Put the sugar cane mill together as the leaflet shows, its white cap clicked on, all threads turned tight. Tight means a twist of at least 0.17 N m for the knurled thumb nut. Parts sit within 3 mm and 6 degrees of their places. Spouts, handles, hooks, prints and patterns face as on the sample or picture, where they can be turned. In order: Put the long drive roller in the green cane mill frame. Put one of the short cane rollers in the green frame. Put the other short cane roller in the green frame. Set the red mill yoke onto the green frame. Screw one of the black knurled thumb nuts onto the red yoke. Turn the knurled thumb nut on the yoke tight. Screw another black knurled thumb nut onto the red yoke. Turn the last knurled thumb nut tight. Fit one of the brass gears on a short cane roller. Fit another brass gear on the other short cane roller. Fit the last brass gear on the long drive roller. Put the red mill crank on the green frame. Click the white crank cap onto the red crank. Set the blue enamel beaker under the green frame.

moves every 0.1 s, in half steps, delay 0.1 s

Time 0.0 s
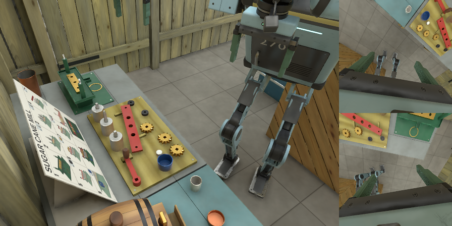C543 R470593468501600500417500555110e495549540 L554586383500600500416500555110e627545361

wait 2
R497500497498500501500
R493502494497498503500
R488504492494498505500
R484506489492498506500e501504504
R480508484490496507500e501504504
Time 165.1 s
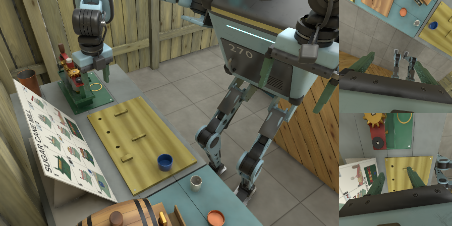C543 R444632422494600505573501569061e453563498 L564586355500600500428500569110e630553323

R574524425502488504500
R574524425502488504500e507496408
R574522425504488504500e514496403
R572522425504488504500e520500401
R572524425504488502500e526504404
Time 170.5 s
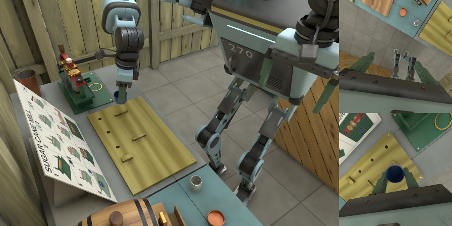C543 R459644426480598497487501599044e452564496 L564586355500600500428500569110e630553323

R439490590502474500500
R439492590502474500500
R439490590500474502500
R441492591500474502500
R441496591502474500500
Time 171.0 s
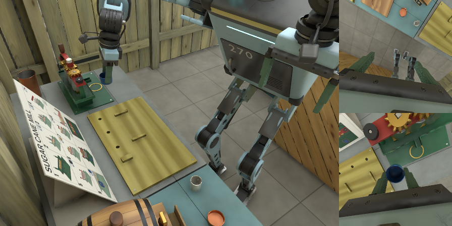C543 R443641451481598492463501593044e461575529 L564586355500600500428500569110e630553323

R446510581502476500500
R455532566500480502500
R472564541500486502500
R486586519
R496574504
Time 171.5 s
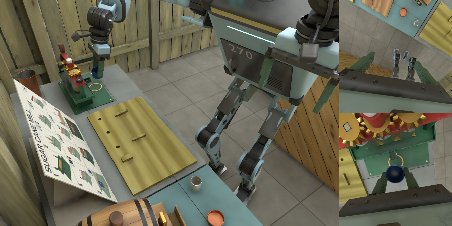C543 R431651469483598489447500585044e472583544 L564586355500600500428500569110e630553323

R500548500
R500522500
R500506500
hold
hold
R495498493
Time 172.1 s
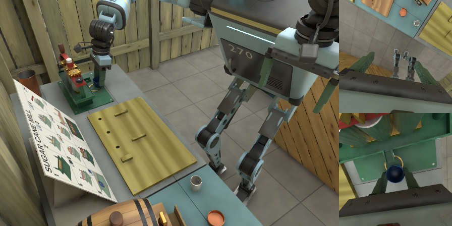C543 R431660469483598489447500585044e470583543 L564586355500600500428500569110e630553323

R487498489
R483498488500498498500
R483500488
R489504493
R496506498
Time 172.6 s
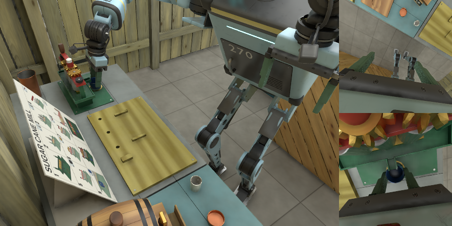C543 R427660466484598489447501585044e468582540 L564586355500600500428500569110e630553323

R500508500
R500508500
hold
hold
R502502500500500500514
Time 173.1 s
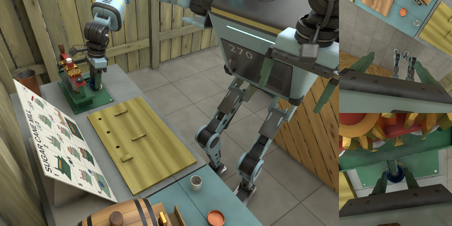C543 R427661466483598489447500585044e467582539 L564586355500600500428500569110e630553323

hold
hold
hold
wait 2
R502484502
R506466505
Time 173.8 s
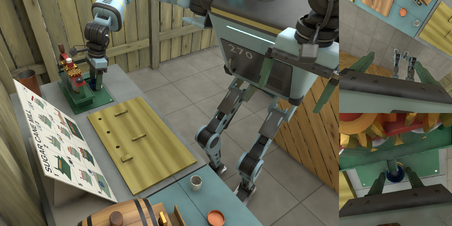C543 R427661466483598489447500585058e467582539 L564586355500600500428500569110e630553323

R509440507
R513418509
R513404509
R515400510
R523404514
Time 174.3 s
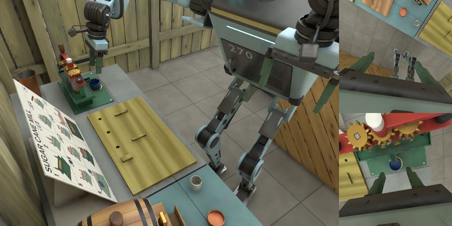C543 R430641468483598489447501585058e471582544 L564586355500600500428500569110e630553323

R530416519
R528442517
R521466512502500500500
R509484507
hold
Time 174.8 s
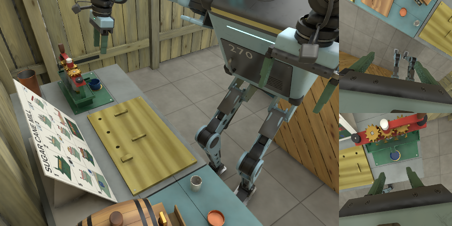C543 R437623472483598489447500585058e475583548 L564586355500600500428500569110e630553323

hold
R500502500
hold
hold
hold
